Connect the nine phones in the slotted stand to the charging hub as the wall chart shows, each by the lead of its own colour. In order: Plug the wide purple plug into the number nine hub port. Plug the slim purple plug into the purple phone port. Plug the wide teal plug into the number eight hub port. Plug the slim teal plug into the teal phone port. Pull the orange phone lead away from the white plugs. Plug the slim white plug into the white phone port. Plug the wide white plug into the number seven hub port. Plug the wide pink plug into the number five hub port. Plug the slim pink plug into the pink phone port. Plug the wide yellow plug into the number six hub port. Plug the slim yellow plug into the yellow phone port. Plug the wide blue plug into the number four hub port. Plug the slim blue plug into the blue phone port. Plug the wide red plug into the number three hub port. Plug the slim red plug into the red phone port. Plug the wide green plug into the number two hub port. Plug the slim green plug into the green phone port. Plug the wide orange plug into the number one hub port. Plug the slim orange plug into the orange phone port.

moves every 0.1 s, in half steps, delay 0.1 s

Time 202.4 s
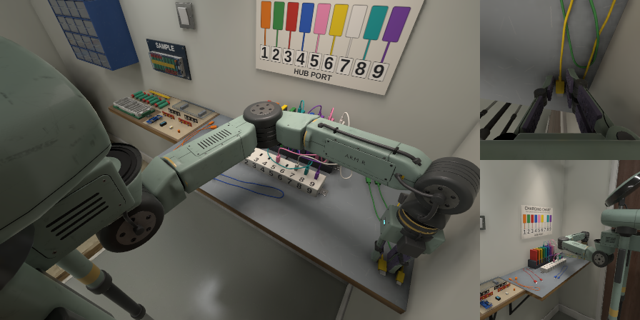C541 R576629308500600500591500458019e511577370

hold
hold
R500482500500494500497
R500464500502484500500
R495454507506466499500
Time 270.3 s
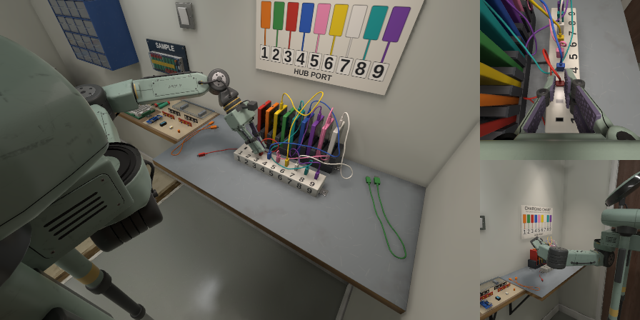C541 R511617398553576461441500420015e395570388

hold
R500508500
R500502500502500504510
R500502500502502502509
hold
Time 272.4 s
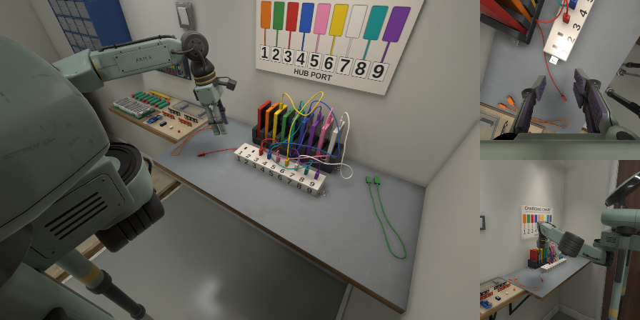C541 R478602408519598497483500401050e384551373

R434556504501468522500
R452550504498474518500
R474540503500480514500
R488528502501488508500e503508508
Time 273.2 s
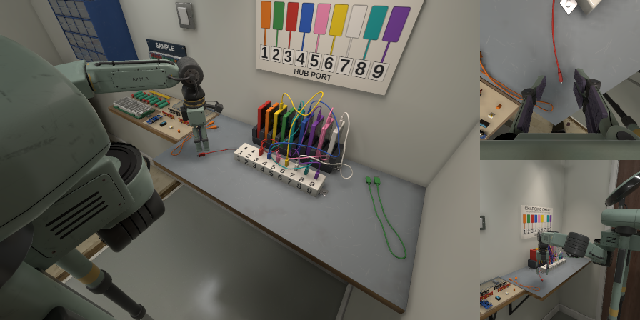C541 R461618409500600501514501401050e380550369

hold
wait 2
R500516502498500500473
R500532502
R500540502
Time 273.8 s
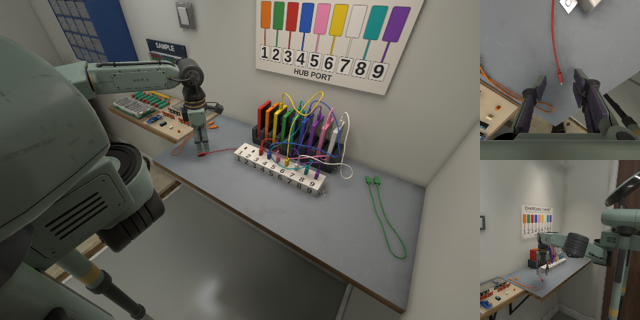C541 R461621410499600500514500401042e380552371

R500540500
R500532498500500498500
R500524498
R500514500
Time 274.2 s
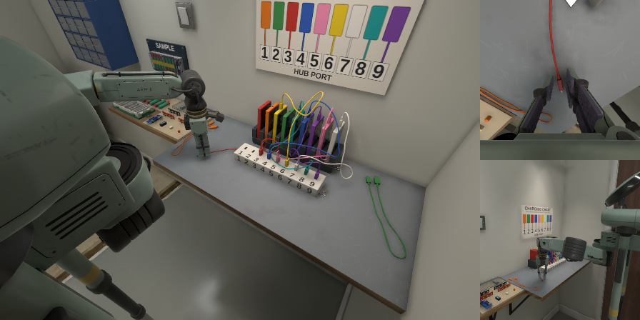C541 R461628410500600500514500401023e380555372

R500506502
hold
R500500500
R500500500500500500485
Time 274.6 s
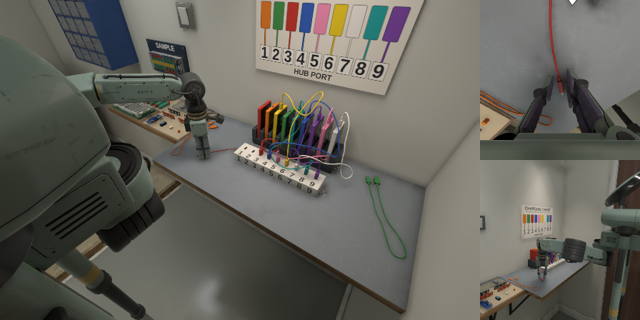C541 R461629410500600500514500401023e380556372

hold
R500500500
hold
hold
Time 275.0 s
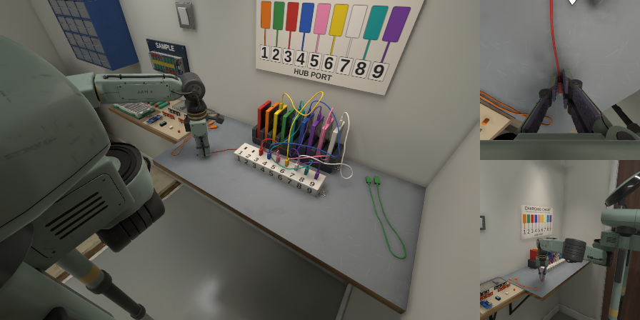C541 R461629410500600500514500401008e380556372

hold
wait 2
R500482500500506498500
R502464500499514496500e497486488
R504454498501532494500
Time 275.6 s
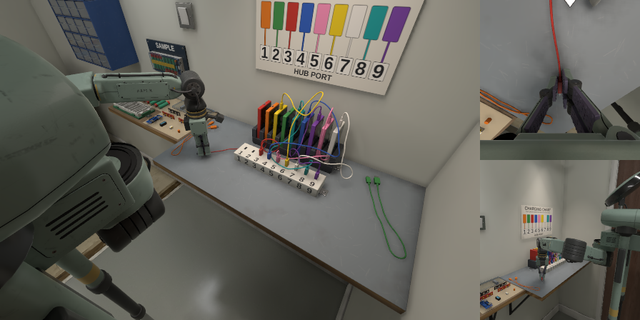C541 R461626410501600500511500401008e380556372

R509452493501552490500
R524452479496568486500
R538454467494576483500
R546456462492580483500e509528523
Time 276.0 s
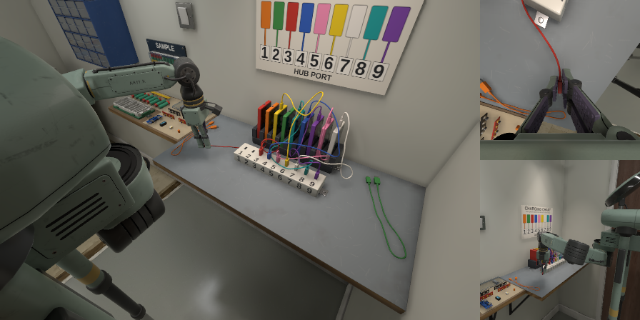C541 R465616407509600497470500404008e377557370

R547456460490580485500
R549456458488582485500
R549458456486580488500
R547458458485580490500
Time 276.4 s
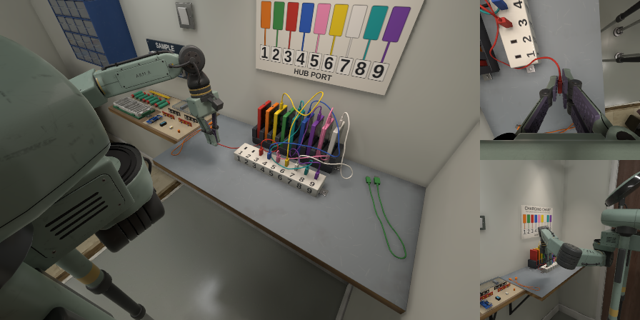C541 R475607398514597482422500438008e382563376

R547460458483580494500e571500553
R540474465481576496500e572474541
R535488471482576498500e571462533
R523520487482574500500e568472530
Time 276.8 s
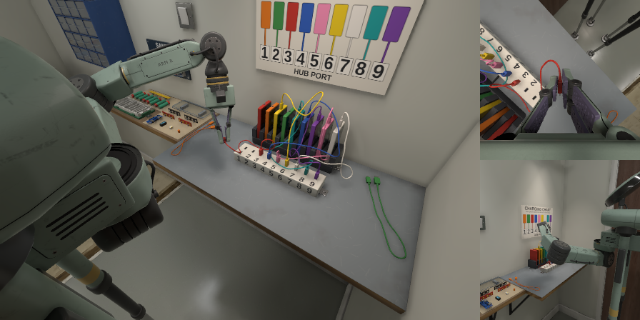C541 R484599390503593465400500492008e396563387

R514546500484574502500e566484528
R507558509484570504500e566486524
R505558511486562504500e562502524
R508558513492546503500e551498518
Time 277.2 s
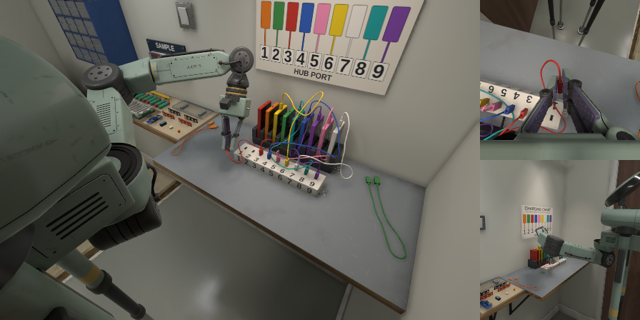C541 R487609390479588458410500543008e410559393

R510558515496530502500e542498513
R510542515
R510530513500504500500
R510510513
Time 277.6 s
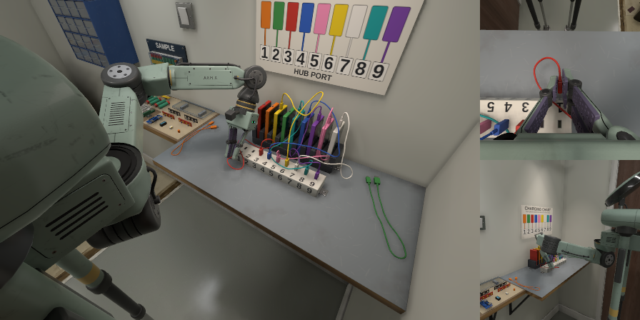C541 R489619393470586459420500559008e419560396

R510494515
R512486517
R512484517
R514486516
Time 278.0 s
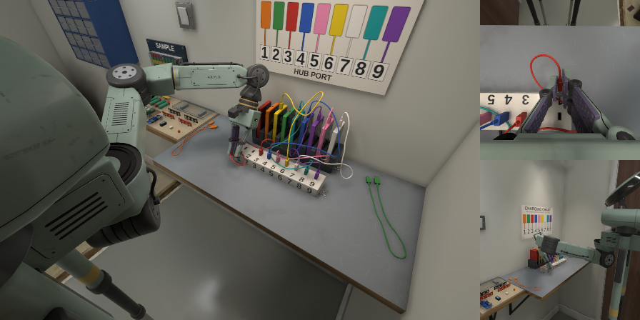C541 R491618396470586459420500560008e422561397

R512490515
R507496509
R502500504502502500497
hold
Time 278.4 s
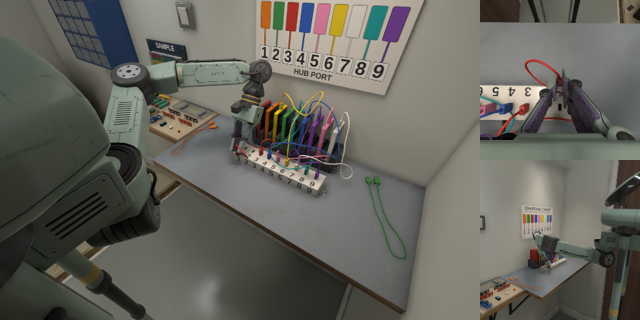C541 R493617398470586459420500560008e425560398

hold
hold
hold
hold
R500480500500504500500
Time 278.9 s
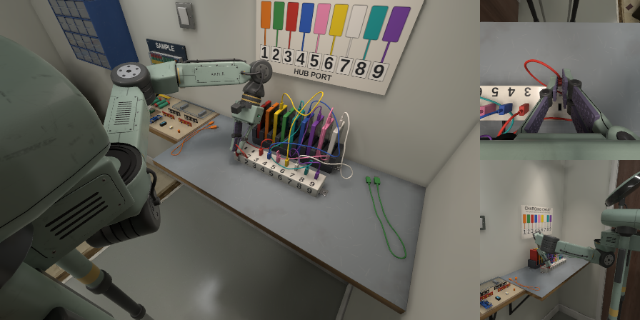C541 R493617398470586460420500560007e425560398

R500460500500512500500e509476495
R498450500502532498500e515470494
R498450502503552496500e519454488
R501444506507568491500e516442482
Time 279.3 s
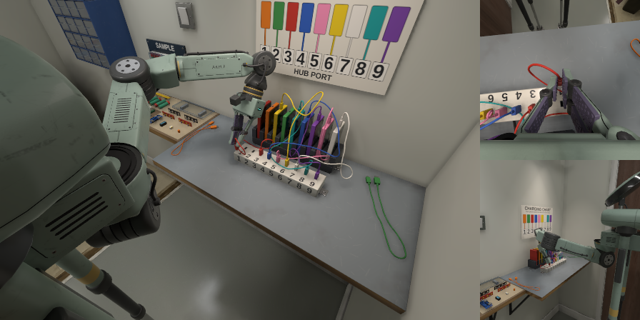C541 R493609398464587466431500573007e426556397

R505438507508576485500e504454481
R507432511509584479500e488472485
R510434515507584475500e477488491
R510434515501584478500e475498495
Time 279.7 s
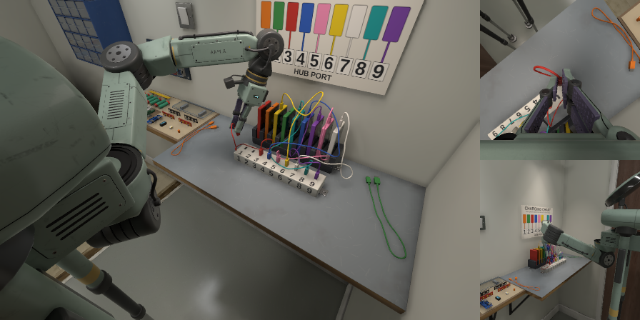C541 R494595400465593494482500598007e427547393

R510436515498582482500e479498495
R512436517499584490500e489486491
R512440519500582498500e500474488
R517446524505582507500e510468487
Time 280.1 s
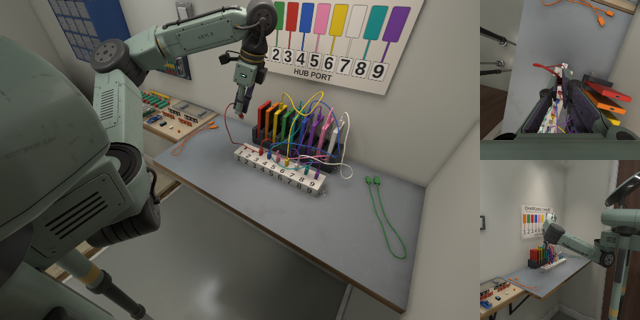C541 R496581404477597511543500590007e423545392

R522454531512584515500e517470488
R527460537520584518500e515478490
R530466543526582517500e505490493
R534472548530584512500e490502499
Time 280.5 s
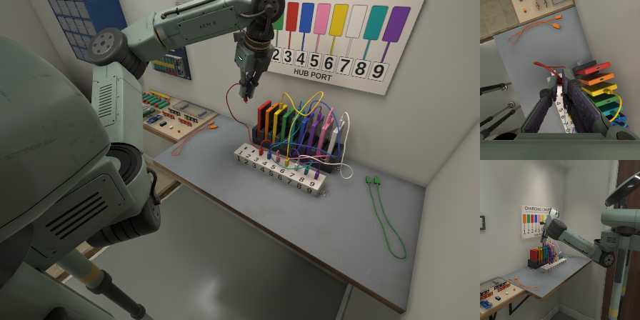C541 R501571411481592535587500548007e426539389

R541478551529584506500e474514503
R543482555527584503500e463538513
R541484553520582499500e460560519
R539488552514578496500e460568519
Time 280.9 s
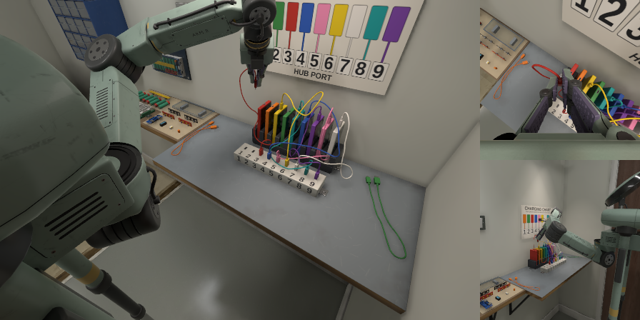C541 R510566422506582557599500489007e422543390

R536498544509568495500e468560514
R529520535506554497500
R522544528504540498500
R514564518500522498500
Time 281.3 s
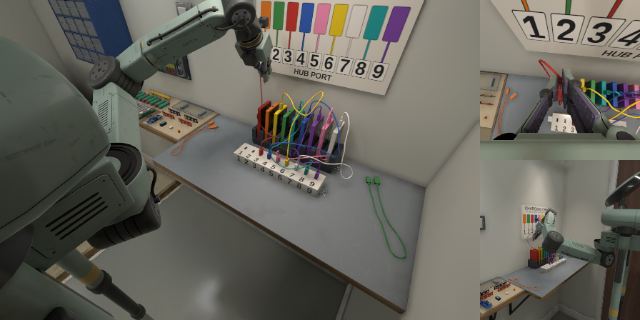C541 R517568431533579552584501446007e415555394

R507568509500508498500
R502554502
R500536502
R500518500
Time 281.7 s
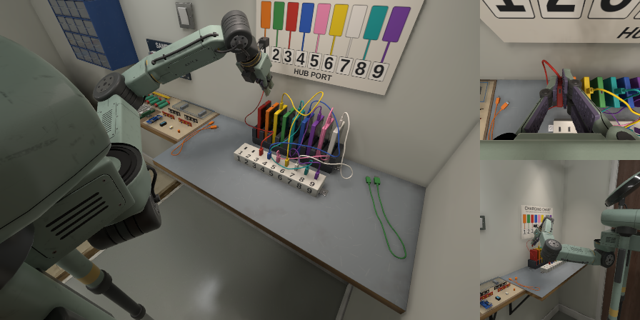C541 R519581432537578550580500440007e413566396

hold
hold
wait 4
R500500498
R497502494
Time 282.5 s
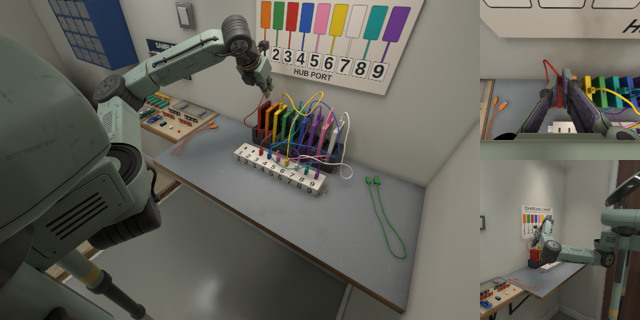C541 R519582432537578550580500440007e412567396

R493504493
R493504491
R495504493e487498496
R495506495
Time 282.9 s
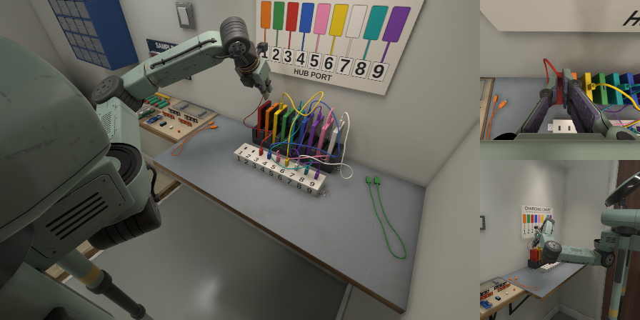C541 R517583431537578550580500440007e411568396

R495506495
R498508496
R498508498
R500510498
